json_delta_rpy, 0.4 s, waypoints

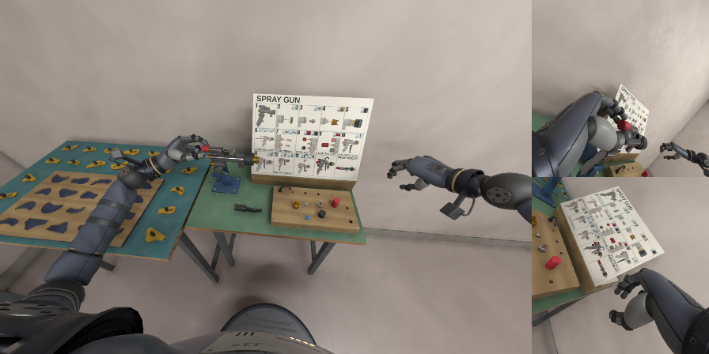R 545 -361 973, 41 1 -91, 72 61 34, 30, tips 15 24 125, 24 69 126, 6 69 125, -10 40 66, -22 39 59. L 530 254 1050, 3 -100 1, -96 -3 -29, 20, tips 17 -28 124, 24 -63 125, 5 -64 126, -10 -40 64, -21 -39 58. Base. Camera 127 10 1395, 67 8 -74, 12 -99 0

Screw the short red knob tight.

{"right": {"position": {"x": 1.1, "y": -0.6, "z": -1.0}, "rotation": {"roll": 0.0, "pitch": 0.1, "yaw": 0.0}, "thumb": {"thumb_x": 0.1, "thumb_y": -0.2, "thumb_z": 0.0}, "index": {"index_x": -0.7, "index_y": 0.7, "index_z": 0.0}, "middle": {"middle_x": 0.0, "middle_y": 0.1, "middle_z": 0.1}, "ring": {"ring_x": 0.0, "ring_y": 0.0, "ring_z": 0.1}, "little": {"little_x": 0.2, "little_y": 0.0, "little_z": 0.1}}, "left": {"position": {"x": 1.6, "y": -0.6, "z": 0.8}, "rotation": {"roll": -2.4, "pitch": 49.0, "yaw": -1.8}, "grip": 0.00, "thumb": {"thumb_x": -0.3, "thumb_y": -14.5, "thumb_z": -4.0}, "index": {"index_x": -1.8, "index_y": 7.6, "index_z": -2.0}, "middle": {"middle_x": 0.8, "middle_y": 8.3, "middle_z": -2.6}, "ring": {"ring_x": -0.7, "ring_y": -1.1, "ring_z": 0.1}, "little": {"little_x": -0.2, "little_y": 0.0, "little_z": -0.1}}, "base": {"forward": 0.2, "left": 0.0, "turn_left": -0.1}}
